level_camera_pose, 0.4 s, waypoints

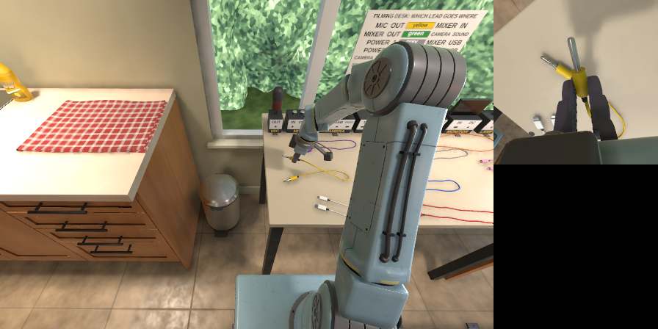R 177 581 536, -17 98 5, 32 1 95, 12. Base. Head 0 49. Camera 1468, 0 75 66, 100 0 0
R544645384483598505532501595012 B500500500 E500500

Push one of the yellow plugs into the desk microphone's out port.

R537646403491598515587500550000 E499500
